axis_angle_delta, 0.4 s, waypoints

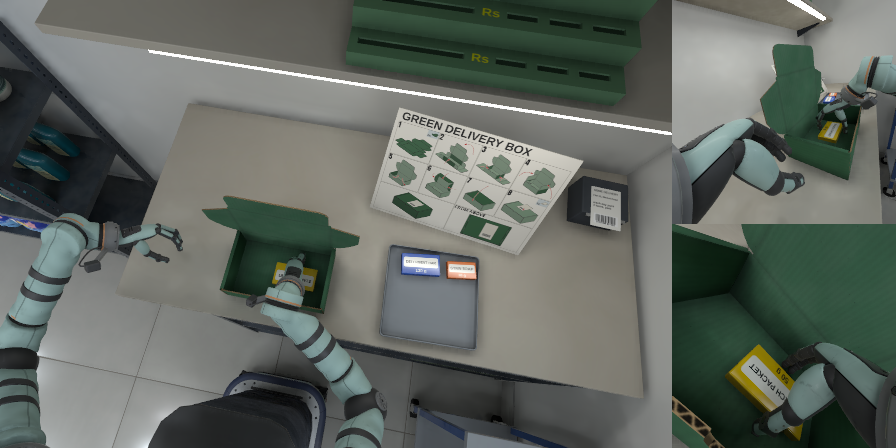R 507 -56 870, 0 0 -100, 100 -1 0, 73, tips 12 -4 104, 18 81 105, 3 82 105. L 485 223 989, -25 -56 -79, -81 57 -15, 27, tips 12 -19 105, 18 -59 105, 3 -59 105. Base. Camera 314 -193 1861, 34 6 -94, 19 -98 1

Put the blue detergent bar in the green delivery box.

right position: -0.7 -1.4 8.6; rotation: -0.38 -0.54 -0.75 0.1; gripper: 7.3; thumb: 0.0 0.0 0.0; index: 0.0 0.0 0.0; middle: 0.0 0.0 0.0
left position: 0.0 0.0 0.0; rotation: 0.87 0.50 -0.05 0.1; thumb: 0.0 0.0 0.0; index: 0.0 -0.1 0.0; middle: 0.0 0.0 0.0
base: 0.0 0.0 0.0
